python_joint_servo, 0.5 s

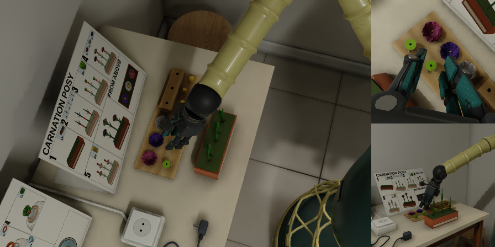R joints 135 29 49 119 -80 -42 47, 696 -13 80, 36 23 -91, 54 -84 0, 33. Torso joints 439. Base. Camera 451 449 1382, 16 -37 -92, -95 -30 -4
arm.servo_j([2.359, 0.508, 0.852, 2.069, -1.399, -0.737, 0.823])
arm.gripper.move(0.033)
torso.move(0.439)
base.move(0.000, 0.000, 0.000)

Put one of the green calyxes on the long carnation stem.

arm.servo_j([2.326, 0.474, 0.828, 2.047, -1.436, -0.700, 0.849])
